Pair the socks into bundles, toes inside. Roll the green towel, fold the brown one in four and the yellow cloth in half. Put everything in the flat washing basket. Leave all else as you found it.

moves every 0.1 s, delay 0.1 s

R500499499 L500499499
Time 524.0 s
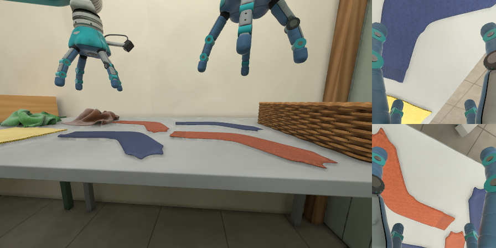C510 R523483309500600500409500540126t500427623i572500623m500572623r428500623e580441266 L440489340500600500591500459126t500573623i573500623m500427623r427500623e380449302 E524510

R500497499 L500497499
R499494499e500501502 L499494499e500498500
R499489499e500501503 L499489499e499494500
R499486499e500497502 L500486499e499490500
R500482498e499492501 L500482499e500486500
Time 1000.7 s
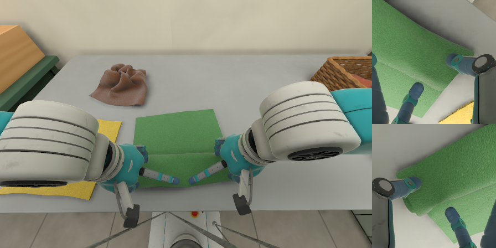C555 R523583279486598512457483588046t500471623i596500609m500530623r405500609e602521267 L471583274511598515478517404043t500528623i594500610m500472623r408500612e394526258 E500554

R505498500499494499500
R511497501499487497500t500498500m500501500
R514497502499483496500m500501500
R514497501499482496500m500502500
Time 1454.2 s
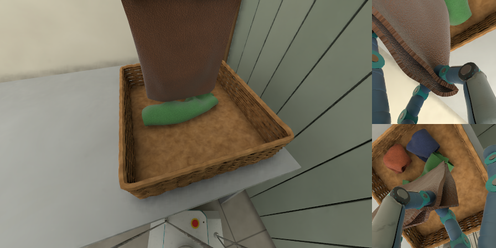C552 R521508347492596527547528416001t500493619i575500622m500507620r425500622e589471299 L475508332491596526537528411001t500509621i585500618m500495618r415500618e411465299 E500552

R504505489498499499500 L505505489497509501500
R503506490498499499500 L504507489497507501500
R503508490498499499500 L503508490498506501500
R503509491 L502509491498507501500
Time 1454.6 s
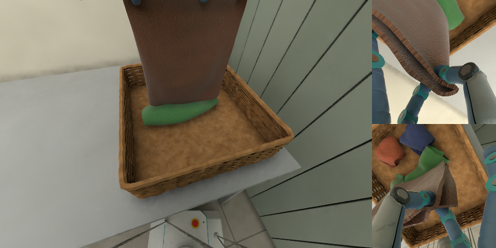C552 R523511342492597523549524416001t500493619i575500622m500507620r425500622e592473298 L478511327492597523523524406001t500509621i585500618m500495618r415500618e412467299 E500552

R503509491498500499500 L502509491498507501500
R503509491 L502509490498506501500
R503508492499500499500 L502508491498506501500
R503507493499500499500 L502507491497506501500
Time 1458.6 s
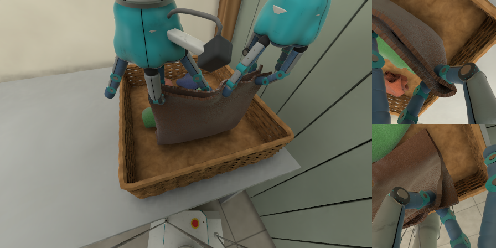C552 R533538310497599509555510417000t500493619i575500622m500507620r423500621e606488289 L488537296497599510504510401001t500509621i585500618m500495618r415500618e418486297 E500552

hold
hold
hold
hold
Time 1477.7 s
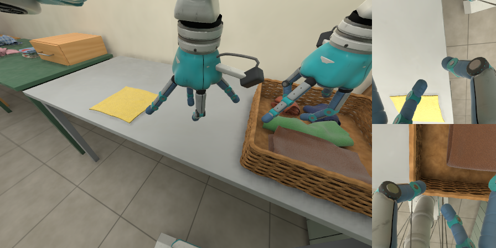C543 R559543310500599514542513410030t500478624i592500612m500522623r408500612e615489256 L503543310499599513519513403030t500522623i596500609m500478623r407500612e433491317 E517543

R493499496504501500500 L491499507500497499500t500501500m500499500
R488500494507502501500 L483499516500494498500t500503500m500496500
R485500492508502501500 L479499519500493498500t500505500m500495500
R485499492508502501500m500501500 L479499518500493498500t500503500m500497500
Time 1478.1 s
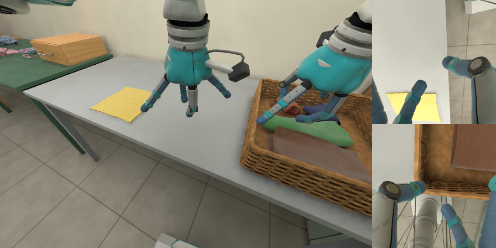C543 R555544309499598522539520410030t500478624i592500612m500522623r408500612e615491255 L497543315500599513526513404036t500525623i596500609m500476623r407500612e426491317 E517543

R485500492508501501500 L479499518500493498500t500505500m500495500
R485501493508501501500t500499500 L479499519500493498500t500503500m500497500
R485501493508502501500 L479500519500493498500t500505500m500494500
R486501493508502501500m500501500 L479500519500493498500t500503500m500497500
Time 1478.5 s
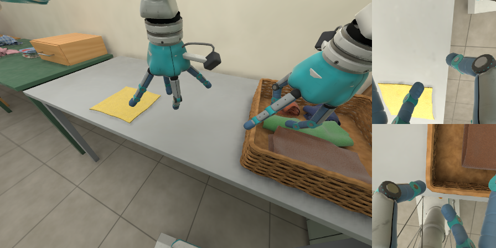C543 R549544306498595532537530412032t500478624i592500612m500522623r408500612e614493255 L490544323502599513535512407043t500529623i596500609m500472623r407500612e418490316 E517543

R486502492508502501500 L479500519500493498500t500505500m500495500
R486502492508502501500t500499500 L480500520500493498500t500503500
R486502493508502501500 L480499520500493498500t500505500m500494500
R486502493508502501500 L479499520500493498500t500502500m500497500
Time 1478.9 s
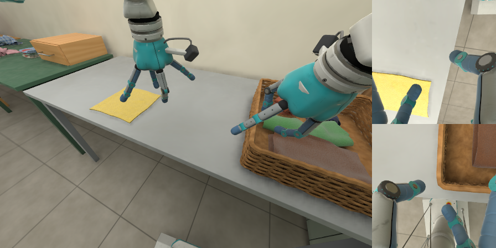C543 R542546304498590544534542416033t500476624i592500612m500523623r408500612e612499255 L480544333503599513546510412055t500534624i596500609m500466624r407500612e407489314 E517543

R486502492508502501500 L479500520500493498500t500505500m500495500e483494496
R486502492509502501500m500501500 L479501520499493498500t500503500
R485502493509501501500 L479500520500493498500t500506500m500494500
R486503493508501501500 L479500520500493499500t500503500m500497500
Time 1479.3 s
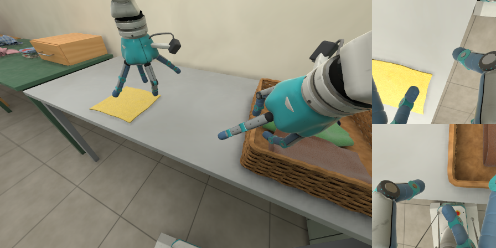C543 R537546301498584554531552420034t500476624i592500612m500524623r408500612e609502255 L472545341505599513554508416063t500538624i596500609m500462624r407500612e401487312 E517543

R486503492508502501500 L478500520499493499500t500506500m500494500
R487503492509502501500t500499500m500501500 L479501521499493499500t500503500m500496500
R486504492509502501500 L479501521500492499500t500506500m500494500
R486505493509502501500 L479502521499492500500t500503500
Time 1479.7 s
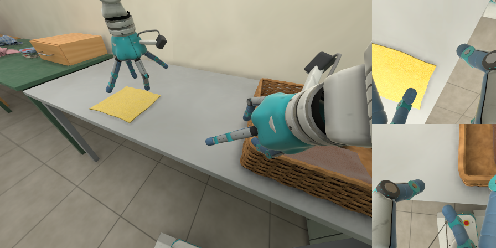C543 R530549298498575566527564428036t500476624i592500612m500525623r408500612e603510254 L462546351505599512564506424075t500544624i596500609m500456624r407500612e396487310 E517543

R487505493509502501500 L478503521499492500500t500506500m500494500
R487506492509502501500 L479503521500493500500t500504500
R486506492509502501500 L479503521500493499500t500506500m500494500
R486507492508502501500 L479503522499492499500
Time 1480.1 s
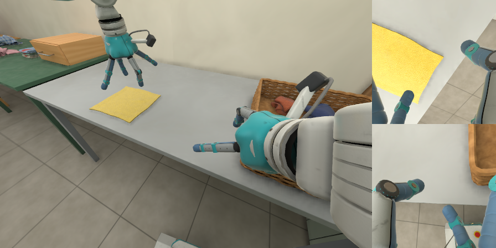C543 R525551295499566575524573436036t500475624i592500612m500525623r408500612e597516253 L453547361504599511573505431087t500550624i596500609m500450624r407500612e394487309 E517543

R487507493508502501500 L478504522499492500500t500505500m500494500
R487508493509502501500t500499500m500501500 L479505522499493500500
R487508493509502501500 L479505522499493500500t500505499m500494499
R486508492509502501500 L479505522500492499500m500497499
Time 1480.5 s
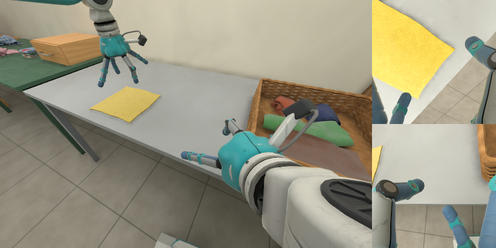C543 R520554293501557582521580444037t500475624i592500612m500525623r408500612e593521251 L444550369504599510579503439096t500555624i596500609m500445624r407500612e395487309 E517543

R487509492509502501500 L479505522500492499500t500506500m500494500
R487510493509501501500 L478506522499493500500t500502500m500498500
R487510493509501501500 L478505523499493500500t500505500m500494500
R487510492509502501500t500499500m500501500 L479506523500492500500t500502500m500498500
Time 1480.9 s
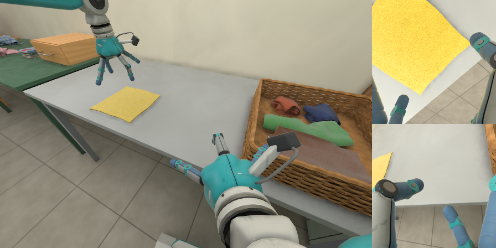C543 R514559290502546589519587455038t500474624i592500612m500526623r408500612e586526249 L435553380504600509586501448106t500560623i596500609m500440623r407500612e399488311 E517543

R487510492509502501500 L479506523500492500500t500506500m500494500
R488509493508502501500 L480506521499493500500t500505500m500495500
R493505496505501501500 L487503513
R497501498 L495500504500498500500
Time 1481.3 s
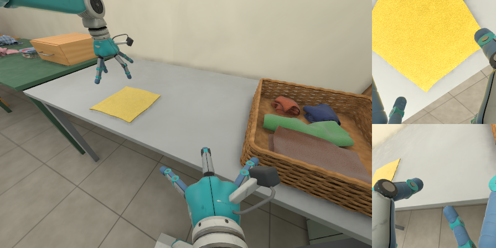C543 R509563288504534594516593466040t500474624i592500612m500527623r408500612e578531245 L426556389504600507591500458120t500567623i596500609m500433623r407500611e412489315 E517543

L499498500501499500500
L499499499
L499499499
hold
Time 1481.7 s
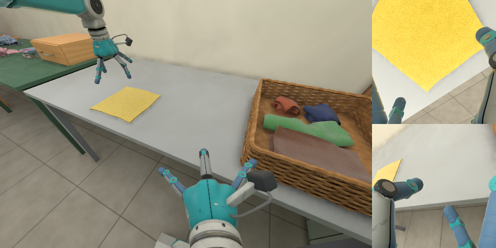C543 R509563288504534594516593466040t500473624i592500612m500527623r408500612e577532245 L426556390504600508591500459121t500567623i596500609m500433623r407500611e412489315 E517543

hold
R500501499e501504496 L500500499
R500506499e502512492 L500505499e501509500
R500513499e502520490 L500513499e502520499
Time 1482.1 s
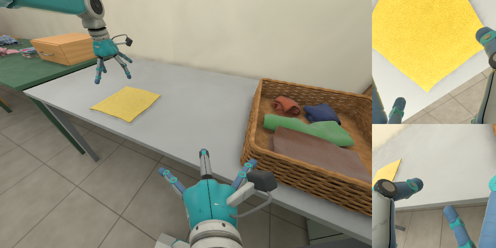C543 R509563288504534594516593466040t500473624i592500612m500527623r408500612e578533244 L426556390504600508591500459121t500567623i596500609m500433623r407500611e412489315 E517543

R501519500e501525490 L500520499e503527499
R500525500e501528489 L500525499e505529499
R500524500e500527491 L500525499e505528499
R500521499e500525493 L500521499e503526499
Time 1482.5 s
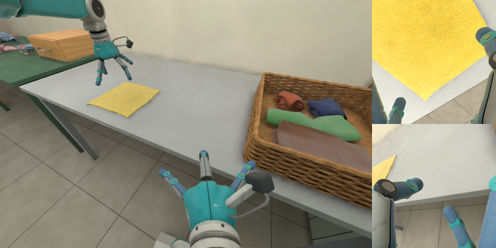C543 R509565288504534594516593466040t500473624i592500612m500527623r408500612e578535239 L426558390504600508591500459121t500567623i596500609m500433623r407500611e413493315 E517543

R500518499e501523494 L500518499e501524499
R500516499e501522495 L500516499e500522500
R500516499e500522496 L500516499e500522500
R500518499e500523494 L500518499500500500500e501523500
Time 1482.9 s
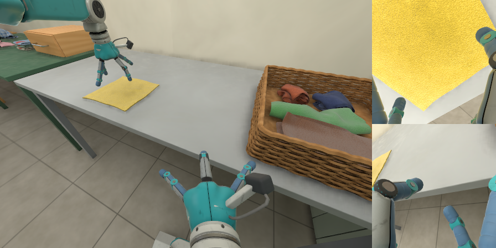C543 R509565288504534594516593466040t500473624i592500612m500527623r408500612e578536237 L426558390504600508591500459121t500567623i596500609m500433623r407500611e413493314 E517543

R500519499e500524493 L500519499e502523500
R500518499e500524493 L499518499e501524500
R500516500e500525493 L500516499e500525499
R499513499e500525492 L501512499e499525499
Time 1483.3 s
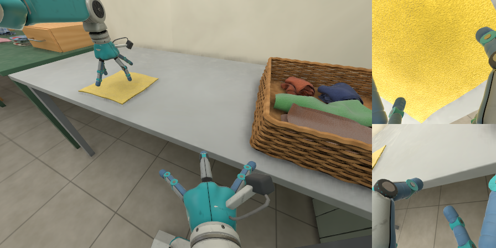C543 R509565288504534594516593466040t500473624i592500612m500527623r408500612e579539234 L426558389504600508591500459121t500567623i596500609m500433623r407500611e414496314 E517543

R500506499e500518492 L500505499e500517499
Re500508494 L500500500e501507500
hold
hold
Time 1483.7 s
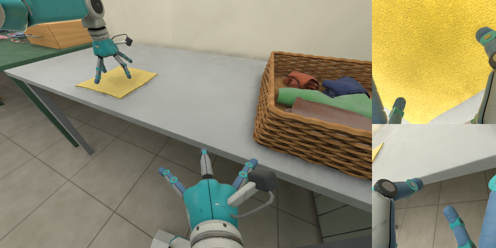C543 R509563288504534594516593466040t500473624i592500612m500527623r408500612e579540231 L426556390503600508591500459121t500567623i596500609m500433623r407500611e414497314 E517543

L500506499
L500512498
L499512498
L499510499500501500500
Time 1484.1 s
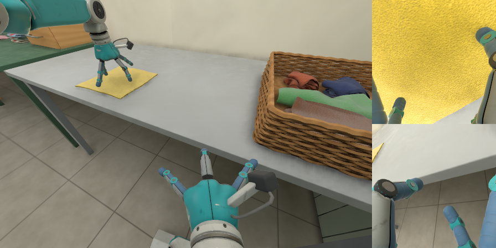C543 R509563288504534594516593466040t500473624i592500612m500527623r408500612e579540231 L426559389503600508591500459121t500567623i596500609m500433623r407500611e414498313 E517543

L500508499
L500507499
L500505500
L500504500
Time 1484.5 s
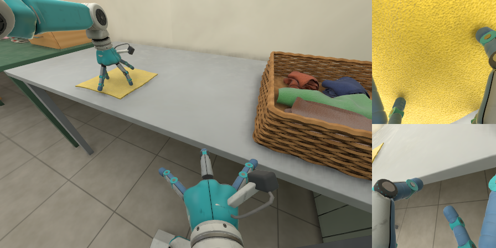C543 R509563288504534594516593466040t500473624i592500612m500527623r408500612e579540231 L426564389504600508591500458121t500567623i596500609m500433623r407500611e417498314 E517543

L500502500
L500502499
hold
hold
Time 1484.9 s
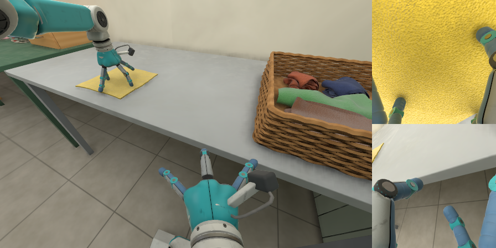C543 R509563288504534594516593466040t500473624i592500612m500527623r408500612e579540231 L426564390504600508591500458121t500567623i596500609m500433623r407500611e418498314 E517543

L502501498
L504501496t500499501m500501500
L505501495499500501500
L506501494t500499500
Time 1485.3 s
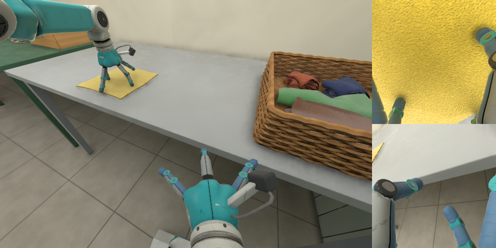C543 R509563288504534594516593466040t500473624i592500612m500527623r408500612e579540231 L427564389504600508591500458121t500567623i596500609m500433623r407500611e417499313 E517543

L509502493
L510502492
L512502491
L514502490t500501500
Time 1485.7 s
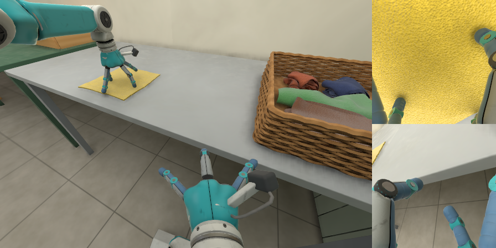C543 R509563288504534594516593466040t500473624i592500612m500527623r408500612e579540231 L432564386503600507591500458120t500566623i596500609m500433623r407500611e415502312 E517543

L516501489
L518501488
L520502487m500502500
L521502486499500501500t500501500
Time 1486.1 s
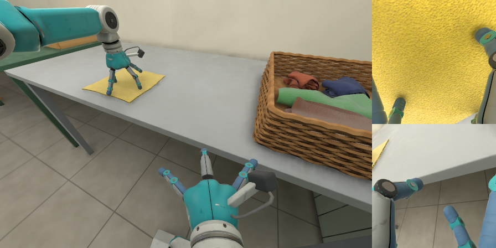C543 R509563288504534594516593466040t500473624i592500612m500527623r408500612e579540231 L438564382503600507591500458120t500566623i596500609m500433623r407500611e414505310 E517543

L522501485
L523502485
L524502485m500501501
L525501484
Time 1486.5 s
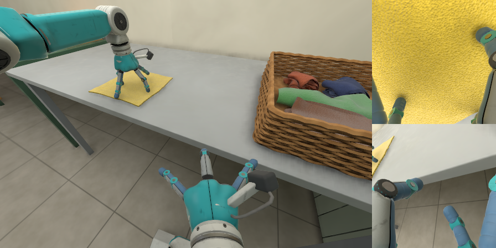C543 R509563288504534594516593466040t500473624i592500612m500527623r408500612e579540231 L448564377503600507591500458120t500567623i596500609m500434623r407500611e415509308 E517543

L525501484m500501501
L524502484
L524502483499501501500e506505498
L524501483
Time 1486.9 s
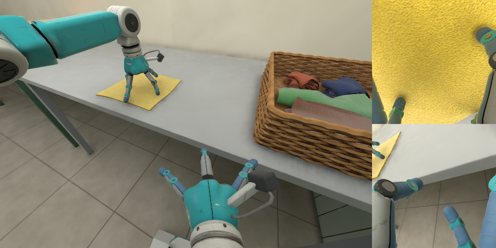C543 R509563288504534594516593466040t500473624i592500612m500527623r408500612e579540231 L458564370503600506591500458121t500567623i596500609m500433623r407500611e418513306 E517543

L524501484
L524502484t500500501
L522502484
L521501485
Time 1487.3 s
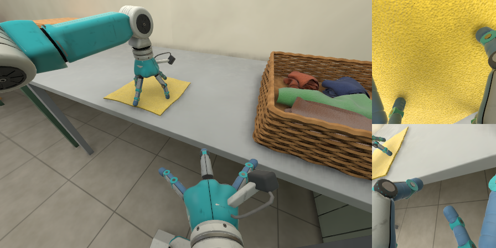C543 R509563288504534594516593466040t500473624i592500612m500527623r408500612e579540231 L468564364503600506590500457121t500567623i596500609m500433623r407500611e421515305 E517543

L521502485499500501500t500499500
L521502485
L521502485
L522502484
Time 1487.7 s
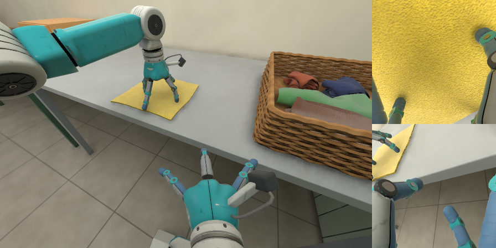C543 R509563288504534594516593466040t500473624i592500612m500527623r408500612e579540231 L478564358503600505590499457120t500566623i596500609m500433623r407500611e426517304 E517543

L523501484
L523502484m500502501
L522502484t500501500
L522501484
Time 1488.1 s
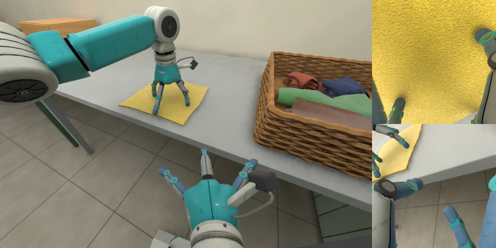C543 R509563288504534594516593466040t500473624i592500612m500527623r408500612e579540231 L487564352503600505590499457121t500566623i596500609m500432623r407500611e430519303 E517543

L521501484499501502500m500503500
L521502484m500503500
L519502485m500503500
L517502485
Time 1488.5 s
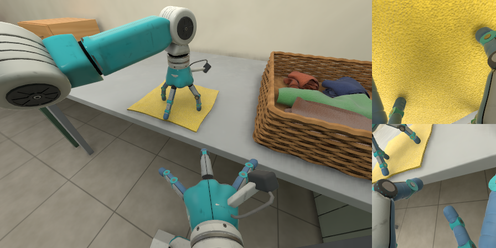C543 R509563288504534594516593466040t500473624i592500612m500527623r408500612e579540231 L497564346502600504590500457119t500567623i596500609m500434623r407500611e438520301 E517543

L516502485t500500499e509501498
L515501486
L512501487
L510501488m500501500
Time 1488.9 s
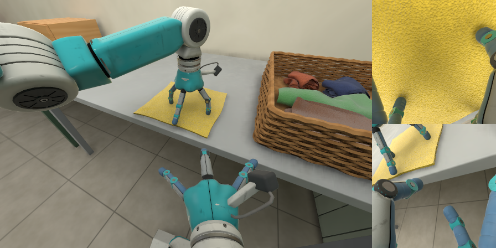C543 R509563288504534594516593466040t500473624i592500612m500527623r408500612e579540231 L503564340502600504590500457119t500567622i596500609m500434623r407500611e441520300 E517543

L507501488t500500501
L506501488m500500501
L505501488
L504501488499501501500
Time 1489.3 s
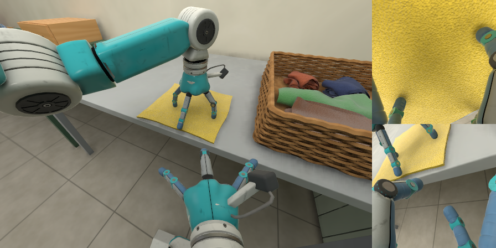C543 R509563288504534594516593466040t500473624i592500612m500527623r408500612e579540231 L506564336502600504590500456120t500567623i596500609m500433623r407500611e442521299 E517543

L503501488
L502501488
L501501488
L500501488
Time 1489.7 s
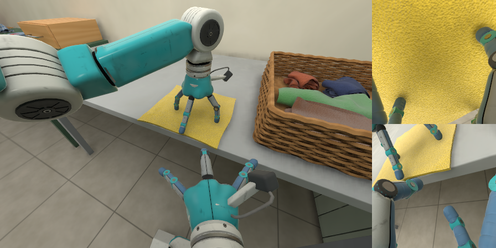C543 R509563288504534594516593466040t500473624i592500612m500527623r408500612e579540231 L507564332502600503590500456121t500567623i596500609m500433623r407500611e443523297 E517543

L499502492m500501500
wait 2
Lt500499500 E500501
L499501498 E500510
E500521
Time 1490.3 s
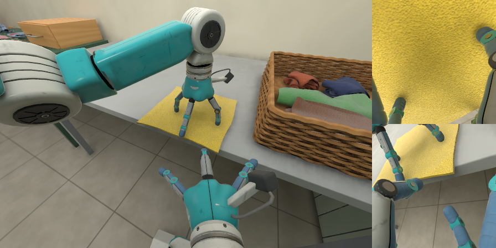C543 R509563288504534594516593466040t500473624i592500612m500527623r408500612e579540231 L507564330502600503590500456121t500567623i596500609m500433623r407500611e443524296 E517543

Lt500498501 E500525
hold
hold
hold
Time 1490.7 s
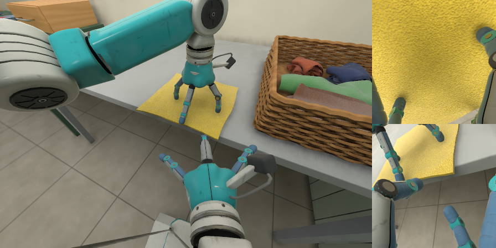C548 R509561289504534594516593466040t500473624i592500612m500527623r408500612e579538232 L507562331502600503590500456121t500567623i596500609m500433623r407500611e443522297 E517548

hold
hold
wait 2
L497501495
L496501491m500502500
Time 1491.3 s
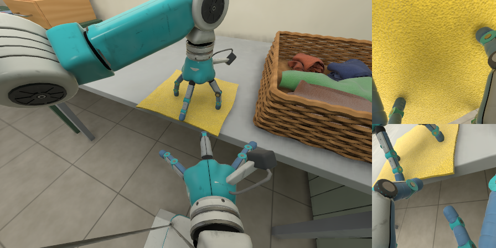C549 R509561289504534594516593466040t500473624i592500612m500527623r408500612e579538232 L507562330502600503590500456121t500567623i596500609m500433623r407500611e442522297 E517549

R499499500500500499500 L495501490
L496502491m500501500
L496502492t500498500
L496501493
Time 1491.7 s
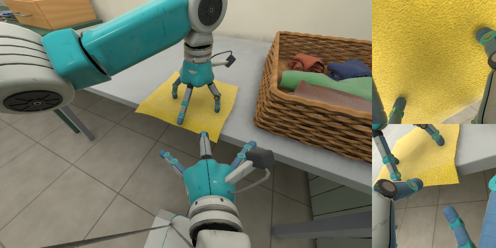C549 R509561289504534594516593466040t500473624i592500612m500527623r408500612e579538233 L506562327502600503590499456120t500567623i596500609m500434623r407500611e441524295 E517549

L497501495
L498501497500501501500t500498501
L498498498
R500499499 L498495498t500497501m500501500
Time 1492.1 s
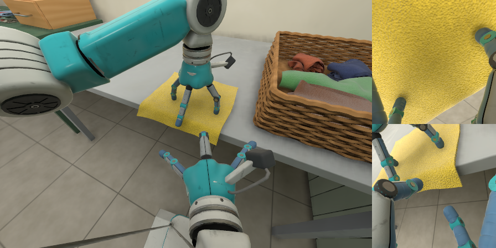C549 R509561289504534594516593466040t500473624i592500612m500527623r408500612e579538233 L505562326502600503589500455119t500566623i596500609m500434623r407500611e440525295 E517549

L498491499
L499487500t500497500m500503500
L498484500503502501500t500497500i499500501m500507501r498500498e495491510
L495483500506504502500t500499499i501500500m500503500r497500497e489487515
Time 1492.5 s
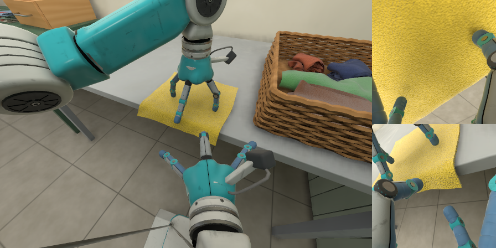C549 R509561289504534594516593466040t500473624i592500612m500527623r408500612e579538233 L504557326501600504589501454111t500562624i596500609m500437623r407500611e439523297 E517549

L490481501507505502500t500499499e485485516
L487480501506506502500t500494501i498500502m500511501r498500498e483485516
L484481502506506502500t500499500i499500500m500503500r497500497e481484516
L483483502506505502500t500497500i501500499m500504500e480483515
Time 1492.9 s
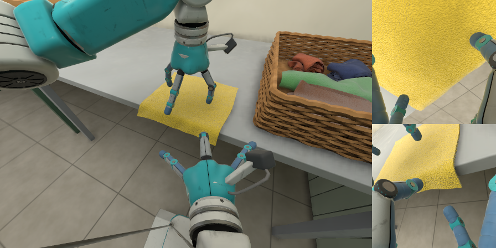C549 R509561289504534594516593466040t500473624i592500612m500527623r408500612e579538233 L499550326498599515584509447100t500558624i595500610m500445624r408500612e432516304 E517549

L482485502506505502500t500498499m500501499e479482513
L482489501506506502500t500493499m500503499e479482512
L481493500508507503500t500497500m500504500e478482511
L480495500510509504500t500494500m500505500e477482509
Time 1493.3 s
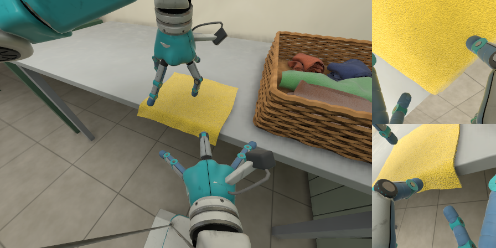C549 R509561289504534594516593466040t500473624i592500612m500527623r408500612e579538233 L492545327497597523580516442095t500554623i595500610m500446623r408500612e425511308 E517549

L478496499510509504500t500498500m500505500e476486504
L476497498510509503500t500494500m500505500
L474498497510509503500t500492500m500505500
L473498497510509504500t500491500m500505500
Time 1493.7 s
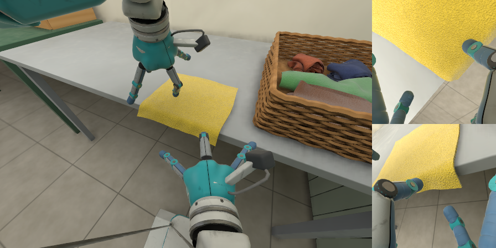C549 R509561289504534594516593466040t500473624i592500612m500527623r408500612e579538232 L481545327496591540569532435082t500548623i595500610m500452623r408500612e411504309 E517549

L474498496510509504500t500493500m500505500
L475498494511509504500t500495500m500508500
L477498493511510504500t500496500m500505500
L480498493510510504500t500495500m500508500
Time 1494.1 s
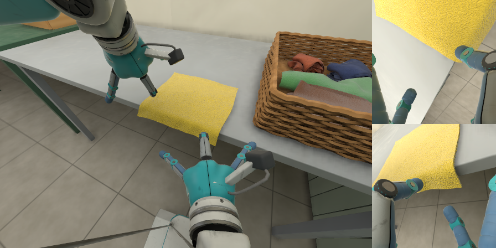C549 R509561289504534594516593466040t500473624i592500612m500527623r408500612e579538232 L471544325497585553559544432069t500540623i595500610m500459623r408500612e402503308 E517549

L484498492510509503500t500495500m500505500
L487499491510509503500t500495500m500505500
L490501490511509504500t500495500m500505500e490498496
R500499500 L492503490511509504500t500495500m500505500
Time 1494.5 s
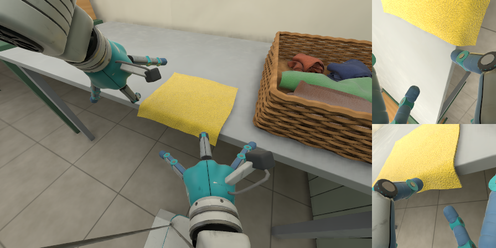C549 R509561289504534594516593466040t500473624i592500612m500527623r408500612e579538233 L464544322502574567545559433055t500534623i595500610m500465623r408500612e393500304 E517549

R500500500 L493504490511509504500t500496500m500505500
R500500500 L494506488510509504500t500494499i501500499m500509498r497500497
R500501500 L494509488510510504500t500487496i498500502m500519494r499500499
R501502500t500501500m500499500 L494511489511510503500t500499500i501500499m500502500r496500497
